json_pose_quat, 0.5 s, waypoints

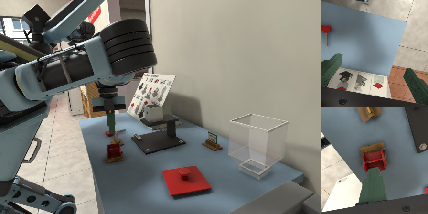R 326 -178 103, -4 -14 -99, 97 -23 -1, 0. L 333 275 315, 0 0 -100, 0 100 0, 110. Base. Camera 207 -829 338, 43 87 -24, 89 -45 -4
{"right": {"position": [0.326, -0.178, 0.103], "rotation": [0.044, 0.782, 0.618, -0.060], "gripper": 0.000}, "left": {"position": [0.333, 0.275, 0.315], "rotation": [0.000, 0.000, 1.000, 0.000], "gripper": 0.110}, "base": [0.000, 0.000, 0.000]}

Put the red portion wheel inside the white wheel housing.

{"right": {"position": [0.322, -0.194, 0.073], "rotation": [0.044, 0.782, 0.619, -0.061]}}
